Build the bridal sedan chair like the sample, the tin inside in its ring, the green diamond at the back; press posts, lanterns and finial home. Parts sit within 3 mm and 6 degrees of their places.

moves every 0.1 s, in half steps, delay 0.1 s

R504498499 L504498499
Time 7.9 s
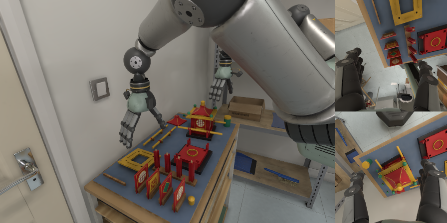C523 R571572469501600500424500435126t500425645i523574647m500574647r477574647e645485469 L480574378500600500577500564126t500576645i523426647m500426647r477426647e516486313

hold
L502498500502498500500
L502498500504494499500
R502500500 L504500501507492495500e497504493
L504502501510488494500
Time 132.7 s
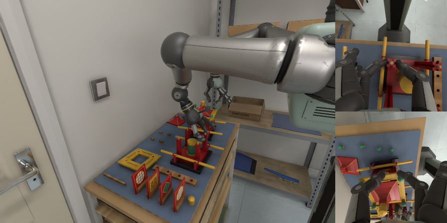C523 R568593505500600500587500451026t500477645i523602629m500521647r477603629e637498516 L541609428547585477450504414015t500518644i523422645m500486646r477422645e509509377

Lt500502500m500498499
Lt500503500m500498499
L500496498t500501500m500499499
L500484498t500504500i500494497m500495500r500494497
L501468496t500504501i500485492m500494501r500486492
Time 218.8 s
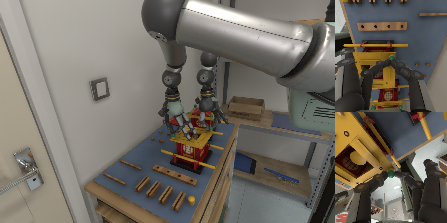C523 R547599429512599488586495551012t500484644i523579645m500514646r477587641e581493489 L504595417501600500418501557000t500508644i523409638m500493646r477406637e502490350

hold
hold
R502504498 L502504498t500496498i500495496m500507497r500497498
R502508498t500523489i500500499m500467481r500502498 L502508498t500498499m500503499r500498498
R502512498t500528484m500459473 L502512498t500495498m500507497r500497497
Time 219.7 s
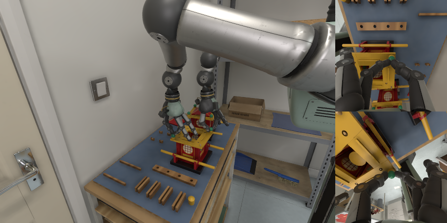C523 R547600429512599488586496551011t500486643i523579644m500514646r477585643e580494489 L504596418500600500418500557000t500508644i523407637m500492646r477403634e502491350

hold
R502504498t500521490i500500499m500466481r500502498 L502506498t500494499i500496497m500509498r500499500
R502494498t500507497m500487495r500501500 L504496499t500498500i500496497m500505499r500498499
R502494498t500500499i500501500m500499500 L504496499t500504500i500496497m500498500r500496497
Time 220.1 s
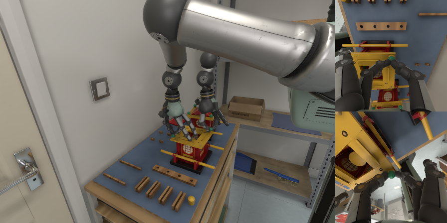C523 R547600429512599488586495551011t500486643i523578645m500514646r477585642e580494489 L504596418500600500418500557000t500508644i523406636m500493646r477405634e502491350

Rt500500499i500501500m500500499r500501499 L504496499t500509500i500496496m500493500r500494495
Rt500500499m500500499 Lt500510500i500496496m500492500
Rm500500499r500498501 Lt500508501r500496497
Rt500497500i500503499m500503500r500500501 Lt500504501i500498498
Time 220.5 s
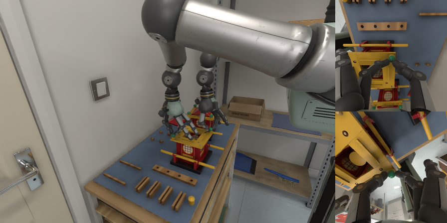C523 R547599429512599488586495551015t500484643i523579645m500516646r477585642e580494489 L504595418501600500418501557005t500512644i523402634m500489646r477400631e502490350

Rt500498500 Lt500501500
R502484500t500493501i500508495m500506501r500507496 L502488498
R502466500t500490501i500510494m500508501r500507495e509472496 L503474497i500496497
R504444511t500487501i500511493m500511500r500513491e522462503 L503466478
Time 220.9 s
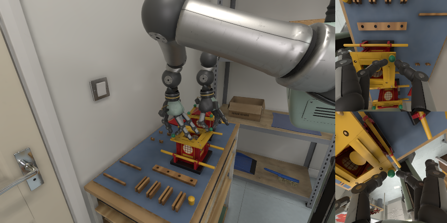C523 R547598429512599488586495551021t500481643i523583643m500519646r477586642e581493489 L505594418501600500418501557014t500517645i523405635m500485646r477397629e502490350

R504430528500502500500i500512492m500508500r500510493e536460514 L502468455i500495496
R504426552502508500500t500494501i500509493m500505500 L502476429i500496496
R502434572502514498500i500508494 L502484410i500496496
R502448589504522499500r500505495 L502492402
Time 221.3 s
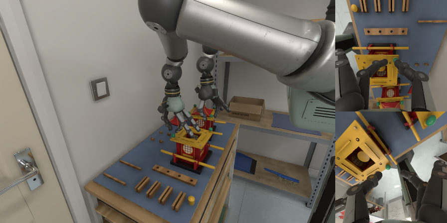C523 R547584435511599488587496548042t500469644i523597634m500529646r477596635e589484492 L505588409500600500418500557014t500517645i523400632m500485646r477397629e502486340

R502460597506530499500r500506495 L502498400500500500500e502498404
R503472601507536497500i500503497 L502502400e505504405
R503480603507538497500 L502508400e509510408
R502488605508538500500 L503516408
